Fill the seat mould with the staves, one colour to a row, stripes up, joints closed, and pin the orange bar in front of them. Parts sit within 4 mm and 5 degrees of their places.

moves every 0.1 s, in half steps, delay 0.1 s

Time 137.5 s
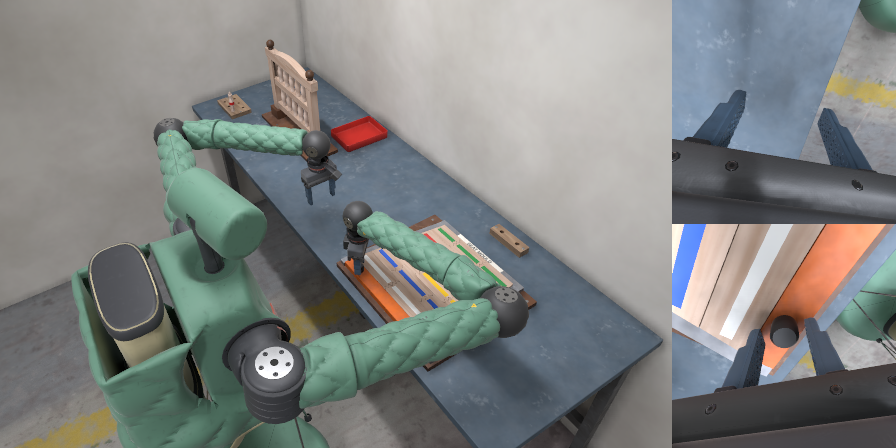C543 R499817544499600500477500403042e579756447 L470796604500600500415500448075e347745632

R500392496500500500533
R498402498
R498428498
R500464498
R500488498
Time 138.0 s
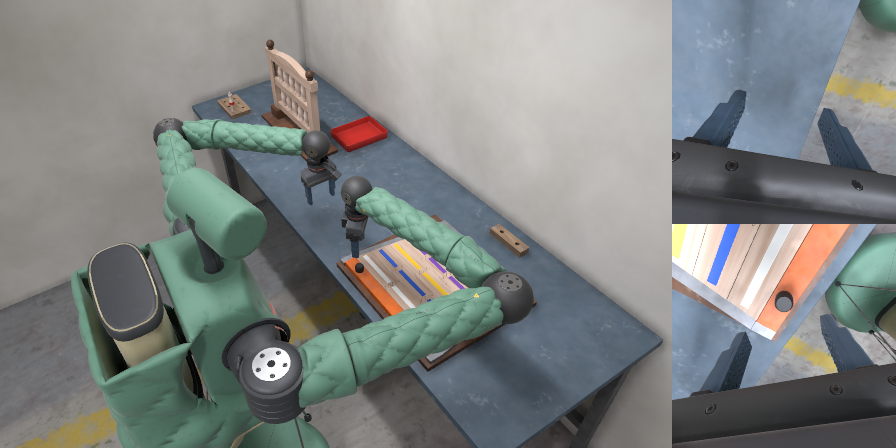C543 R499795544500600500477500403075e580743447 L470796604500600500415500448075e347745632

hold
hold
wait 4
R500498496
hold
hold
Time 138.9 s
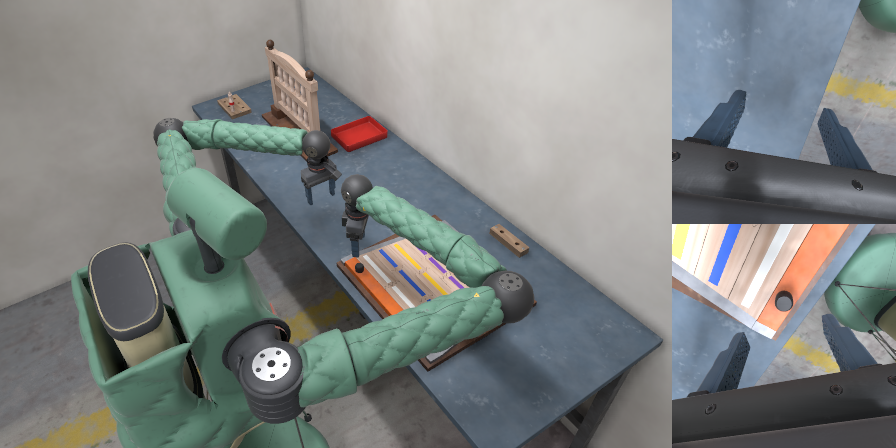C543 R499794544499600500477500403075e580742447 L470796604500600500415500448075e347745632

hold
hold
hold
hold
hold
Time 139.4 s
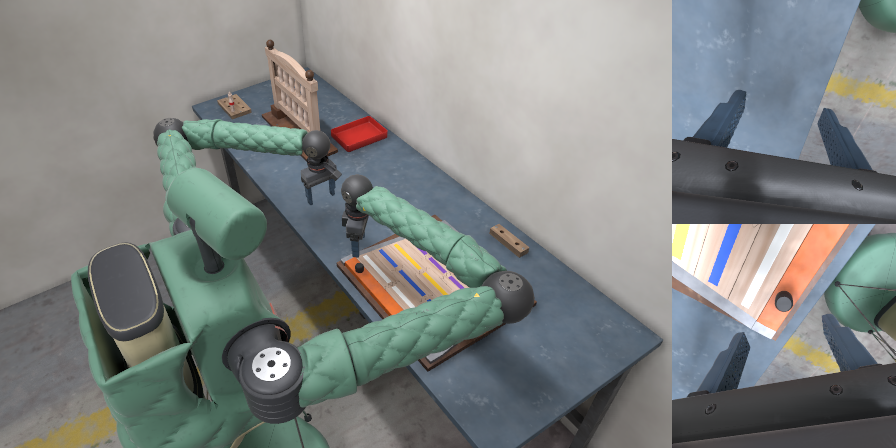C543 R499794544499600500477500403075e580742447 L470796604500600500415500448075e347745632

hold
hold
hold
hold
hold
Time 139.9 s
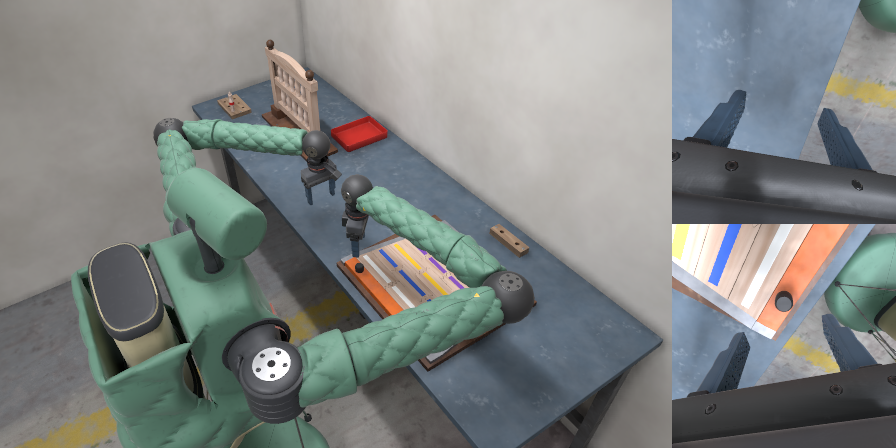C543 R499794544499600500477500403075e580742447 L470796604500600500415500448075e347745632

done
